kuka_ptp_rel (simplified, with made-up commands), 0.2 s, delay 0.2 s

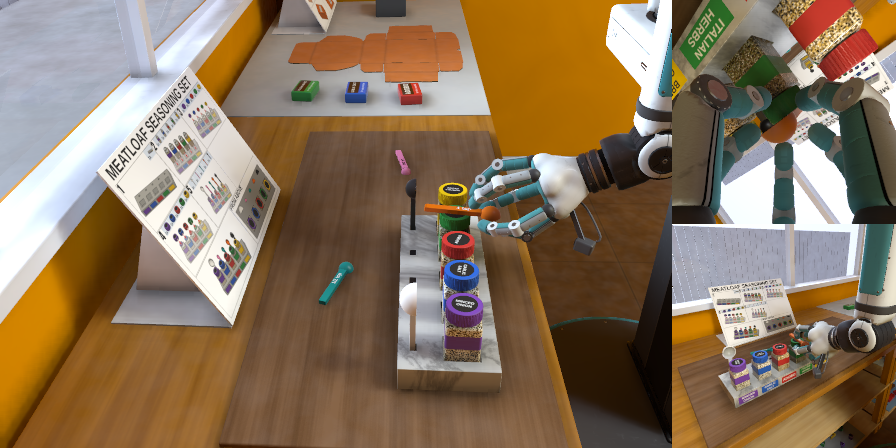R joints -66 48 132 71 -63 6, 414 280 130, 89 -8 -45, 44 -14 89, 44, tips 0 -30 146, 27 -9 146, 18 24 147, -18 24 147, -28 -9 146. Torso joints 756. Base. Camera 545 1164 660, 9 -84 -53, -100 -8 -4

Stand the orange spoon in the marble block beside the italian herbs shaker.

PTP_REL {A1 -0.16, A2 0.52, A3 -0.44, A4 0.44, A5 -0.72, A6 -0.21}
GRIP(43.8)
